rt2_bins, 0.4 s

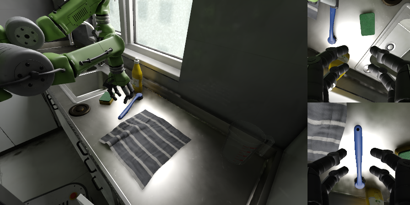R 529 145 110, 9 6 -99, -62 79 0, 39, tips 18 -28 146, 18 28 146, -18 28 146, -18 -28 146. L 525 308 268, 5 2 -100, -73 68 -2, 36, tips 18 26 147, 18 -26 146, -18 -26 146, -18 26 146. Camera 380 -439 513, 40 71 -59, 89 -46 5

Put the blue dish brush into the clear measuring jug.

0 128 128 128 128 128 128 174 128 128 128 128 128 128 128 128 128 128 128 128 121 135 121 133 129 49 182 128 128 128 128 128 128 128 128 128 128 128 128
